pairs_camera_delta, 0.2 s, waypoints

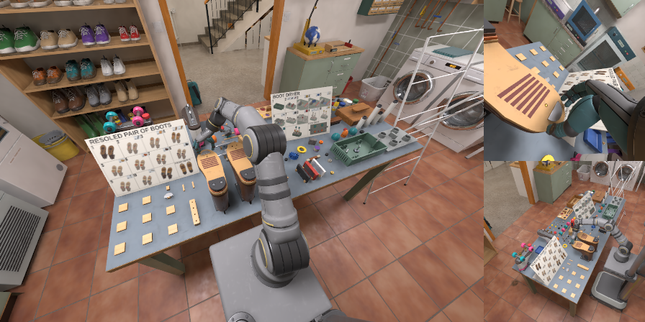R -166 -50 738, -1 65 76, -95 24 -22, 49, tips 13 7 104, 18 71 106, 3 67 106. Base. Head -22 50. Camera 741, 0 -64 -77

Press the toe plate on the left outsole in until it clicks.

position x=+24 y=-8 z=+4 rotation rx=+0.5 ry=-0.9 rz=-1.9 grip=+6 thumb thumb_x=+0 thumb_y=-1 thumb_z=+0 index index_x=+0 index_y=+1 index_z=+0 middle middle_x=+0 middle_y=+7 middle_z=+0 | base forward=+0 left=+0 turn_left=+0.0 | head pan=+0.0 tilt=-0.1
